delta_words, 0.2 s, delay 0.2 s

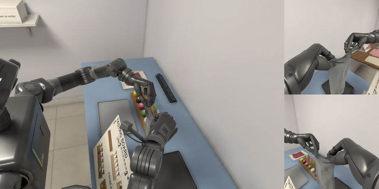R 90 508 448, -9 65 75, 71 -49 51, 0, tips 15 41 125, 23 49 125, 7 49 127, -10 43 56, -22 42 51. L 63 523 544, 30 65 -69, -88 48 7, 0, tips 14 -38 126, 25 -51 126, 6 -50 127, -10 -43 56, -22 -42 51. Base. Camera 1770, 5 66 75, 100 -7 0

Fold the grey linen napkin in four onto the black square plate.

R right 1 tipaway 0t505536480i495482491m497481487r500500500l501500500 L right 0 tipaway 0t505459479i493519491m497520488r500500500l500500500 B501445499
